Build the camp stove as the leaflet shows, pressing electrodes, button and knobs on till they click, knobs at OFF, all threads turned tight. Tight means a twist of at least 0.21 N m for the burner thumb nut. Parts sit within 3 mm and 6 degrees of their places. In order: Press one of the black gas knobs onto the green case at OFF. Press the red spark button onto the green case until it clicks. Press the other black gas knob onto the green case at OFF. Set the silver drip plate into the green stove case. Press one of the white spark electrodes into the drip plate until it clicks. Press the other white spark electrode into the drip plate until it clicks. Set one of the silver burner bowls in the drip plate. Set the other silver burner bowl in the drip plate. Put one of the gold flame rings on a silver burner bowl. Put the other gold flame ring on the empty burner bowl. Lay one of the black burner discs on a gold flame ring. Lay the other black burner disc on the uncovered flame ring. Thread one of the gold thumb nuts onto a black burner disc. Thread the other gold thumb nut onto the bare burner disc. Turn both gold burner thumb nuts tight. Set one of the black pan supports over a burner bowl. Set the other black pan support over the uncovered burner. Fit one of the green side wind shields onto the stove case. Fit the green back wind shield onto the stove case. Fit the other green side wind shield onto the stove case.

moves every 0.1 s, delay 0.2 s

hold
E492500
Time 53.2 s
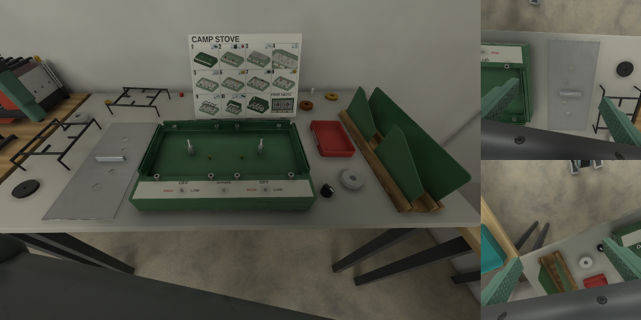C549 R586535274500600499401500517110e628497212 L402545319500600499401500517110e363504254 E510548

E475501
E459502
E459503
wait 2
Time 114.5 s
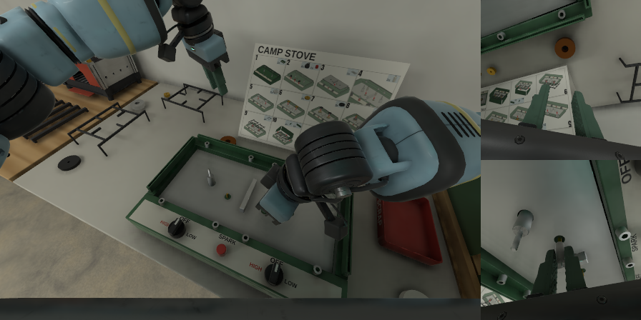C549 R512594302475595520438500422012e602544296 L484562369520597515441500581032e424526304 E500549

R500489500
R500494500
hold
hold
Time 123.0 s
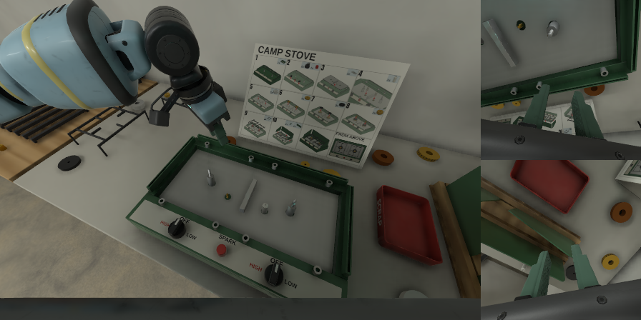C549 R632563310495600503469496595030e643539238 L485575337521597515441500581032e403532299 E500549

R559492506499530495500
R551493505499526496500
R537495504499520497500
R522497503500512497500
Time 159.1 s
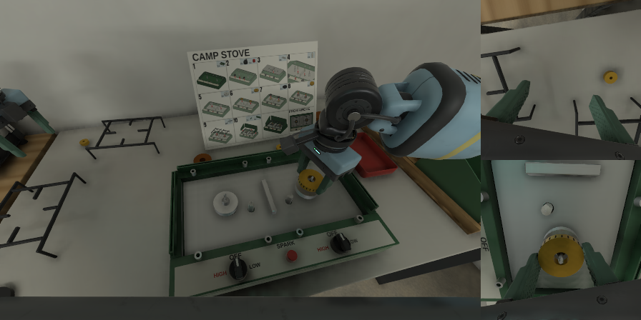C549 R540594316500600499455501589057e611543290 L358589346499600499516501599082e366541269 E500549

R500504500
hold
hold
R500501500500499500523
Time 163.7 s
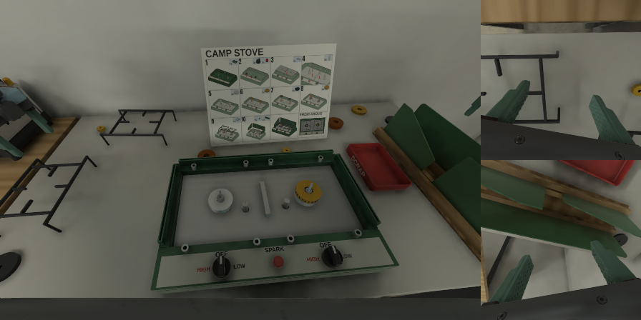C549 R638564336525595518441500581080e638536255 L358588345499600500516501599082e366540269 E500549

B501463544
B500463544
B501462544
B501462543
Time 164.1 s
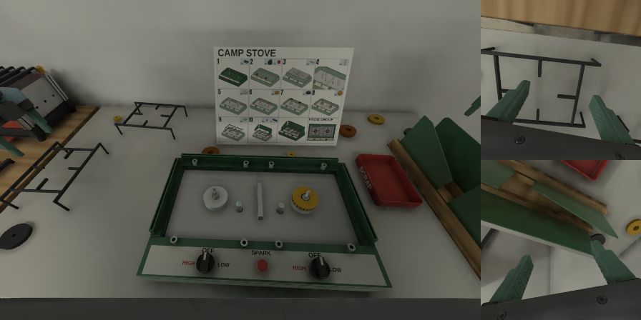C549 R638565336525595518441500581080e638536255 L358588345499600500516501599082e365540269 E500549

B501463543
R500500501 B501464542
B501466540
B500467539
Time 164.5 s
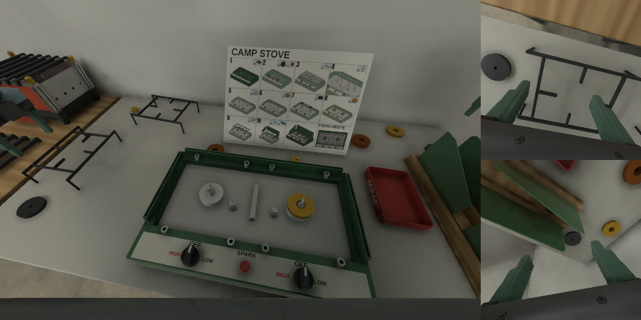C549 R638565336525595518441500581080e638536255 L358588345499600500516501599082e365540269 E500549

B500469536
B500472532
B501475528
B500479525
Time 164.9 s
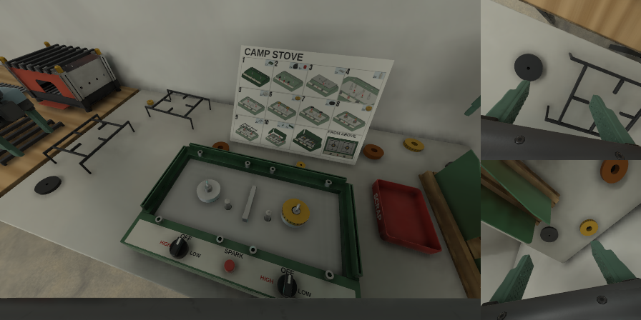C549 R638564336525595518441500581080e638536255 L358588345499600500516501599082e365540269 E500549

B500482522
B500486517
B500489512
B500494507
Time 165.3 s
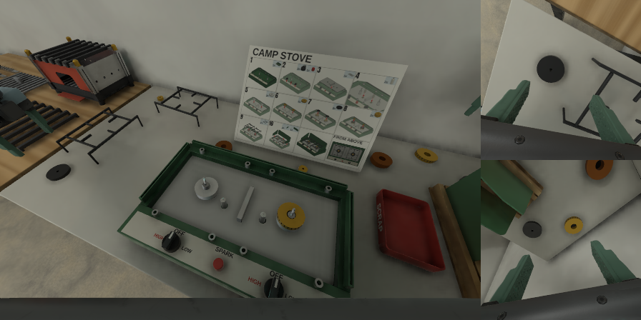C549 R638565336525595518441500581080e638536255 L358588345499600499516501599082e365540269 E500549

hold
hold
hold
hold
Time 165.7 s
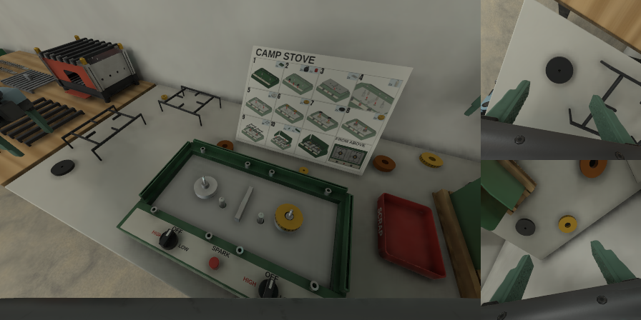C549 R638565337525595518441500581080e638536255 L358587345499600499516501599082e365540269 E500549

hold
hold
hold
R505510505
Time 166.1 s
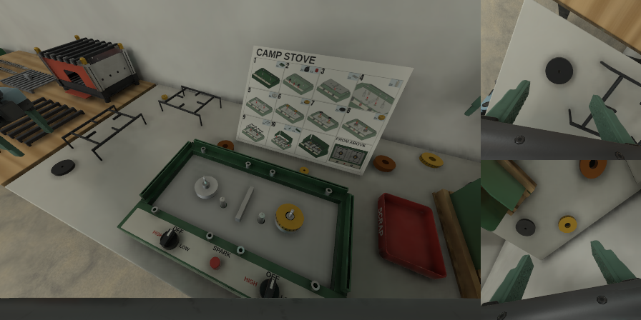C549 R638564336525595518441500581080e638536255 L358588345499600499516501599082e365540269 E500549

R512521511
R519534518
R523542523
R525547524
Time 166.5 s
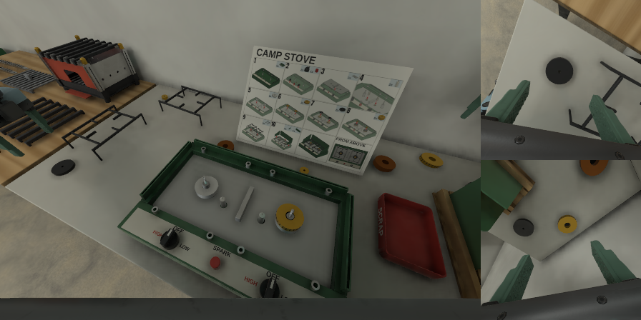C549 R641569339525595518441500581080e638537256 L358588345499600499516501599082e366540269 E500549

R524545523
R519534518
R513523512
R506511506
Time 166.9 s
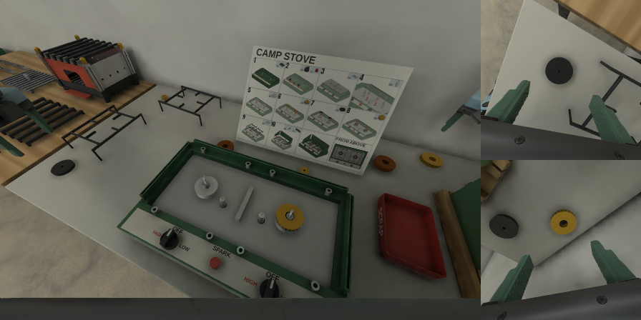C549 R651588348524595517441500581080e635542262 L358588345499600499516501599082e366540269 E500549

hold
R500500500
R500500500
R500502500
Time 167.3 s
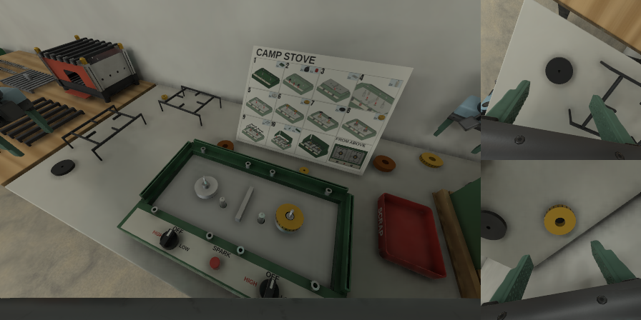C549 R655594352525595518441500581080e633544266 L358588345499600499516501599082e366540269 E500549

R499514501
R498527502
R498537503
R499540502
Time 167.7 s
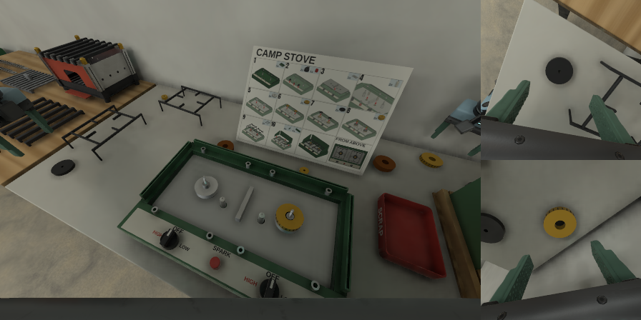C549 R654598352525595518441500581080e633545266 L358588345499600499516501599082e366540269 E500549

R499533501
R499522501501500499500
R500510500
R500503500500500500500
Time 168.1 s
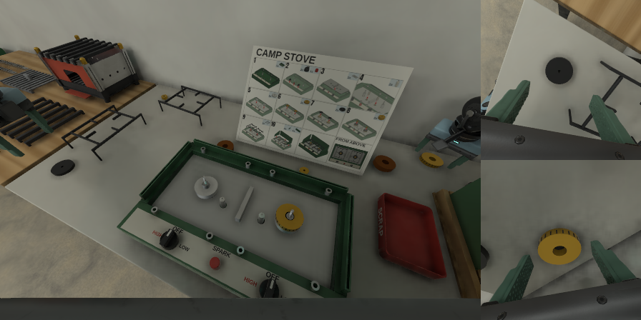C549 R654613352525595518441500581080e632550267 L358588345499600499516501599082e365540269 E500549

R500500500
hold
R500500500500500500460
R500500500500500500460
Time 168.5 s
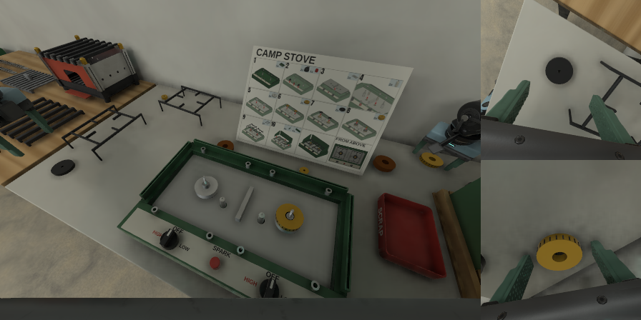C549 R654615353525595518441500581080e631551267 L358588345499600499516501599082e366540269 E500549

R500500500500500500460
R500500500500500500460
R500499500500500500490
R500499500500500500490
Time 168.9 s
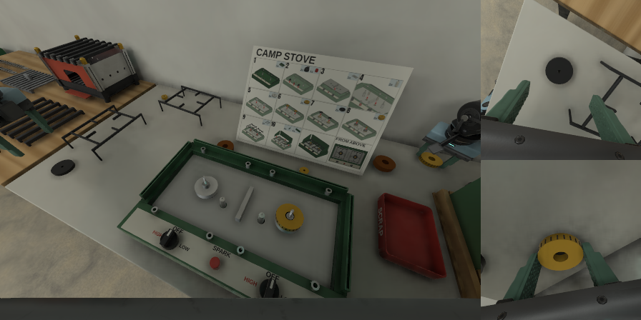C549 R654615353526595518441500581057e632551267 L358588345499600499516501599082e366540269 E500549

R500497500500500500490
R499487499
R496475498e504487495
R487465494
R478461489500499500500
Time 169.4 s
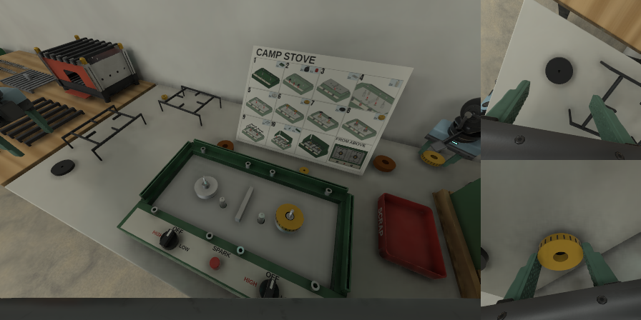C549 R653611352526595518441500581056e632550267 L358588345499600499516501599082e365540269 E500549

R467466485499494501500
R457472481497488502500
R449479478496483502500
R445484476497482502500
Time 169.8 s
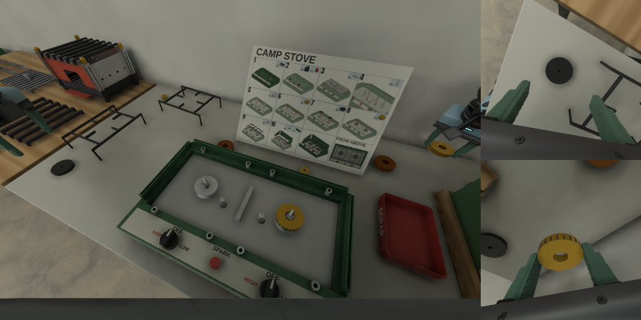C549 R642596347524595519436500577056e635544261 L358587345499600499516501599082e366540269 E500549

R443488476497483502500
R442492475497483501500
R441494476498484501500
R441494476498484502500e498495504
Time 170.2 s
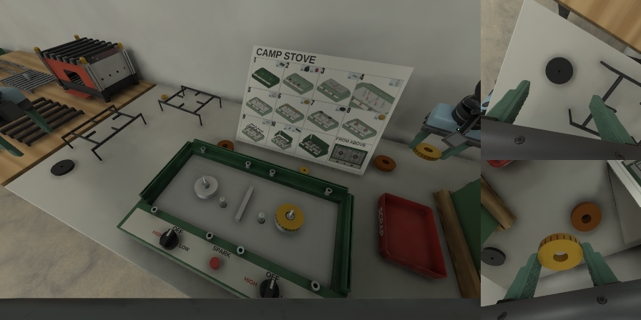C549 R618589337517597520419502558056e638542255 L358587345499600499516501599082e366540269 E500549

R440494478498484502500
R440494480499484501500
R438494482499484501500
R437493484499484501500
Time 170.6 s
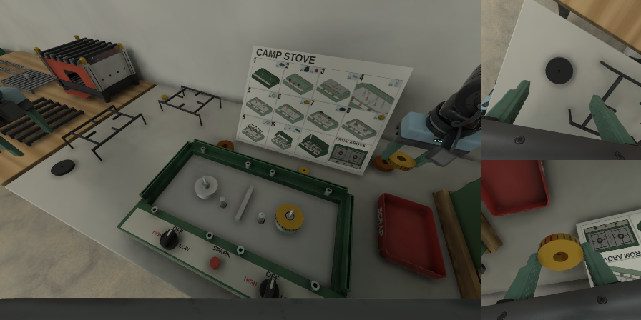C549 R593586327510597522407501537056e637541257 L358587345499600499516501599082e366540269 E500549

R438494486499484501500e481495532
R437493488500484501500e478492534
R438493490500484502500e472492536
R437493492500484501500
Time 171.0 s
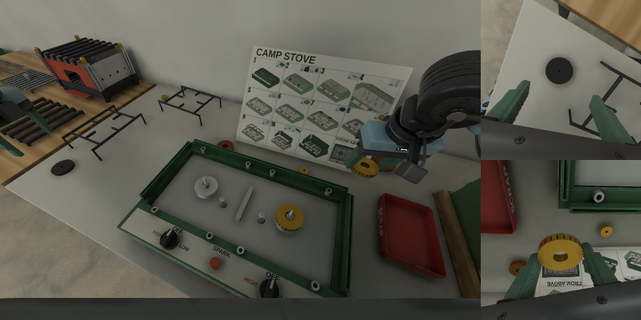C549 R566583320504597522401501514056e631540268 L358588345499600499516501599082e366540269 E500549

R437493495500484501500
R436492497501484501500
R436493498502485501500
R437493500502485501500e451491530
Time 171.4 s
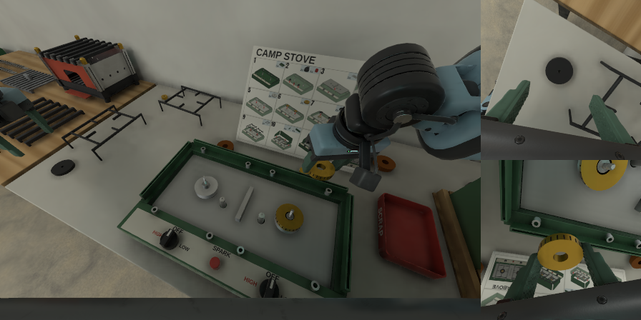C549 R538580317497597523401499490056e616537285 L358588345499600499516501599082e366540269 E500549

R437493501502484501500
R437493501502484501500
R437493501503485501500
R437495502503484501500
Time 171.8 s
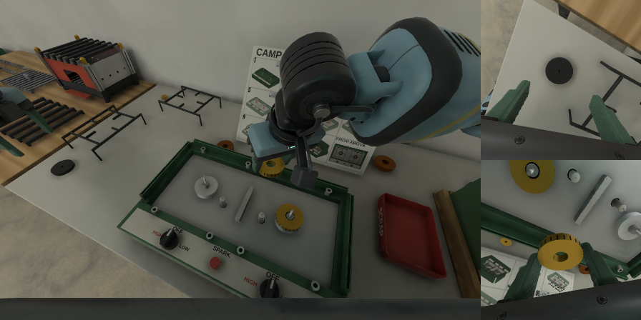C549 R511577317490597524406499467056e595534299 L358588345499600499516501599082e366540269 E500549

R440502502503484500500
R445510502503486500500
R463518501502491501500
R483521501
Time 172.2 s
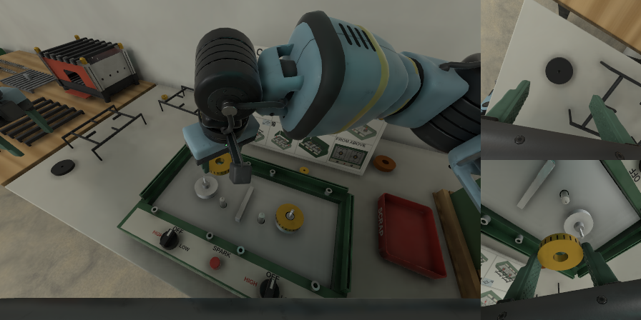C549 R483577317484596524416500446056e571533305 L358588345499600499516501599082e366540269 E500549

R496513501
hold
R501500500
hold
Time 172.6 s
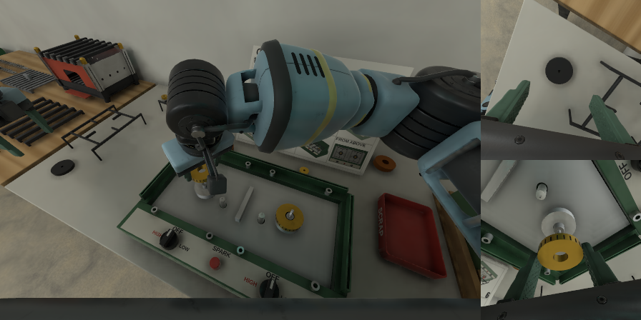C549 R476583317482595524419499441056e562537306 L358587345499600499516501599082e365540269 E500549

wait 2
R501503498
R501507497
R501512498
R501517499
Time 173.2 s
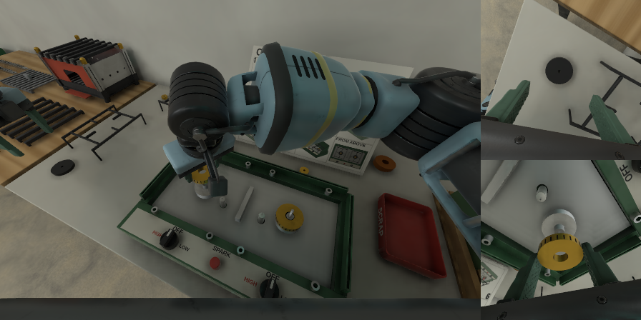C549 R476584317482595525419499442056e563537306 L358588345499600499516501599082e366540269 E500549

R501520500
R500520500
R500516500
R500511500
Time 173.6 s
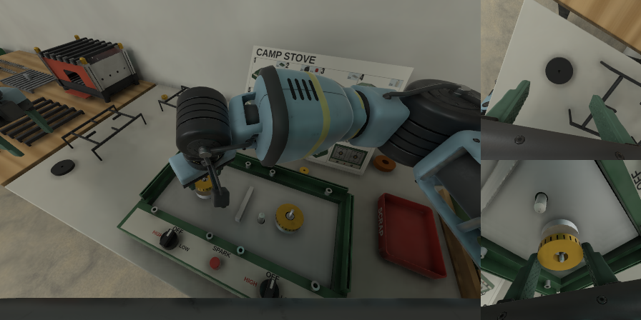C549 R477592316482595524419499442056e563541306 L358588345499600499516501599082e366540269 E500549

R500506500
hold
hold
R500501500501500500526
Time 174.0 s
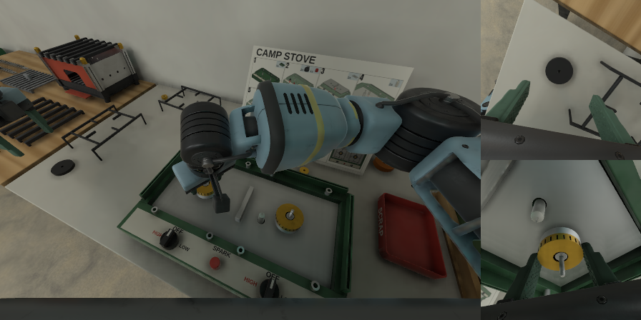C549 R476596316481595524419499442056e563544306 L358587345499600499516501599082e366540269 E500549

hold
hold
hold
hold
hold
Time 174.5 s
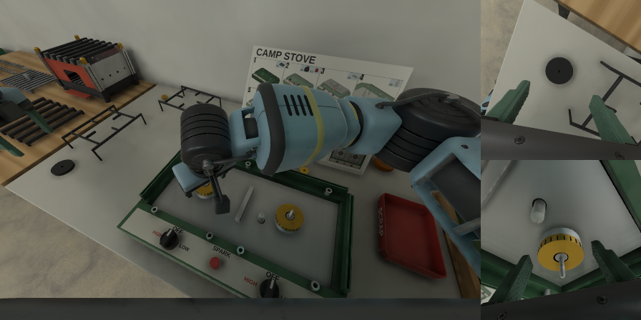C549 R476596316481595525419500442082e563544306 L358588345499600499516501599082e366540269 E500549

R501493500
R502480500
R509470502499501500500
R522467505498503500500
R537470509497510501500
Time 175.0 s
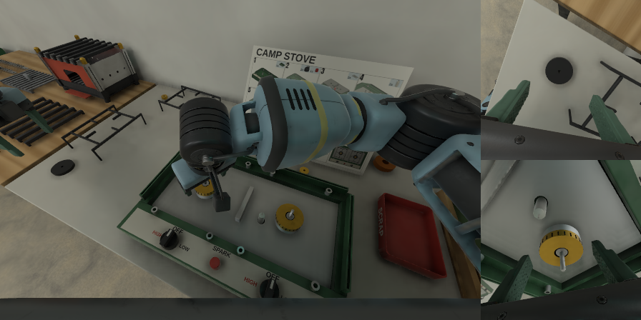C549 R477592316481595525419500442082e564541306 L358588345499600499516501599082e366540269 E500549

R551479513495519503500
R558488514493524504500
R561493515493523504500e552499485
R561495515494522503500
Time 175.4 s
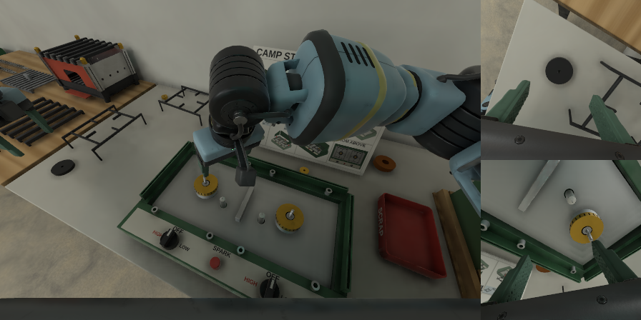C549 R492580320483596524411495455082e577536305 L358588345499600499516501599082e366540269 E500549

R561496515494522503500
R562497514494521502500
R562496514495521502500
R561496512495521502500
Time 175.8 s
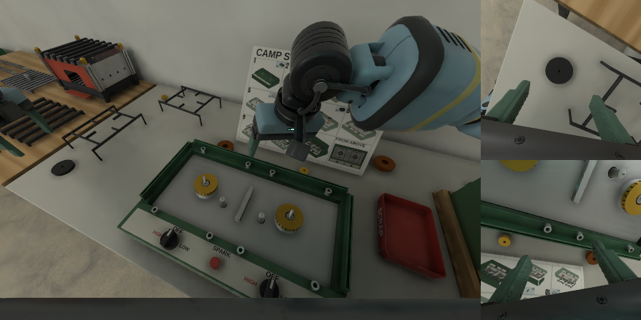C549 R519578327486597519401488489082e599537297 L358588345499600499516501599082e366540269 E500549

R563496510495522502500
R563496509495522501500e531498472
R563496508495522501500e528498472
R563496505496522501500e525498472
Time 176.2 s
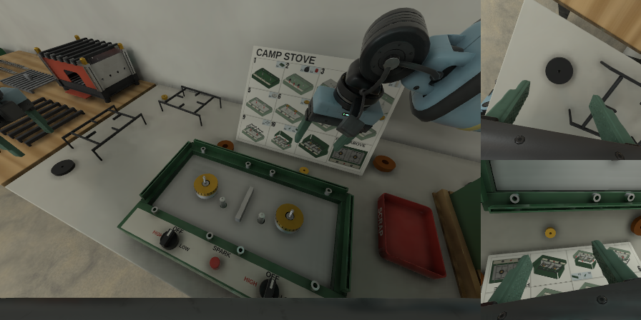C549 R546576332488598516404485522082e616538285 L358588345499600499516501599082e366540269 E500549

R563496503496522501500
R563495501496522501500
R563496499495522501500
R562496498496522500500
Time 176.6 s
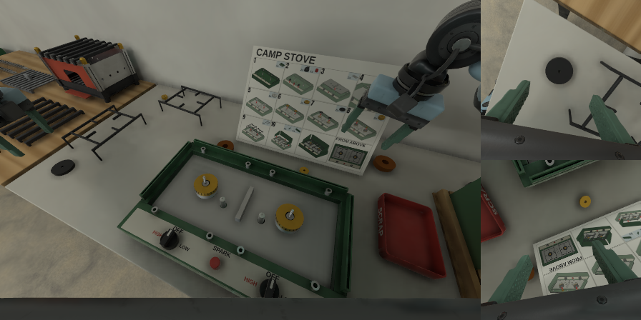C549 R574574335491599512417486553082e628538273 L358588345499600499516501599082e366540269 E500549

R563497496496522500500
R564497493496522500500
R563496492497522500500
R563496491497523499500
